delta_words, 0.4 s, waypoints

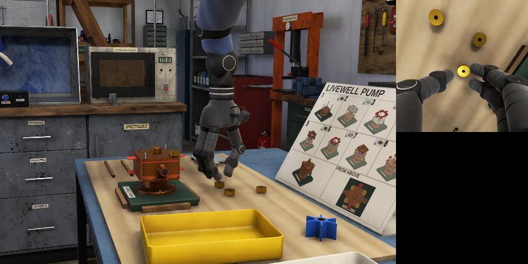R 59 277 1113, 1 100 0, -77 1 -64, 26, tips 0 -25 177, 15 23 177, -15 23 178. Base. Camera 331, 0 16 99, 100 -1 0

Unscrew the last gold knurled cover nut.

R up 5 tipaway 0 open 2t500499500i500501501m500501500 B500500500
